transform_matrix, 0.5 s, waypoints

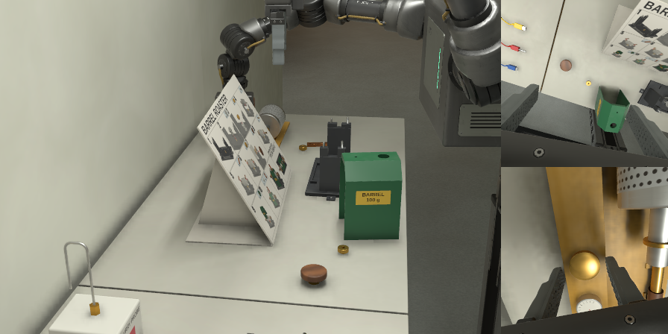R 636 -379 55, 0 0 -100, -100 -1 0, 52. L 474 306 458, 0 0 -100, 0 -100 0, 110. Base. Camera 422 1604 754, 8 -92 -38, -100 -8 -3
right matrix: 0.009 -1.000 0.002 0.636 -1.000 -0.009 -0.002 -0.379 0.002 -0.002 -1.000 0.055; gripper: 0.052
left matrix: 1.000 0.000 0.000 0.474 0.000 -1.000 0.000 0.306 0.000 0.000 -1.000 0.458; gripper: 0.110
base: 0.000 0.000 0.000

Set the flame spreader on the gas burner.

right matrix: 0.009 -1.000 0.002 0.637 -1.000 -0.009 -0.002 -0.378 0.002 -0.002 -1.000 0.041
